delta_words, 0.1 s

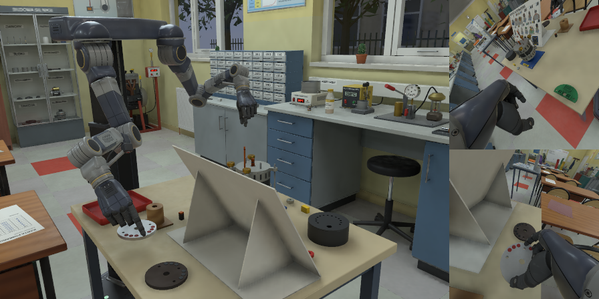R -247 461 896, 34 92 18, 47 0 -88, 54, tips 15 1 125, 16 93 126, 7 45 63, -10 43 56, -22 41 51. L 72 338 1574, 0 100 0, -22 0 97, 23, tips 15 -21 125, 15 -73 125, 7 -44 74, -10 -40 66, -22 -39 59. Base. Camera 1360, -1 28 96, 100 3 0

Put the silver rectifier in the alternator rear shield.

R left 5 up 18 away 34 ccw 2 close 15t501527499i501472499m500500500r500499501l500500500 L right 0 open 1i500500500m500500499r500500500l500500500 B500500500
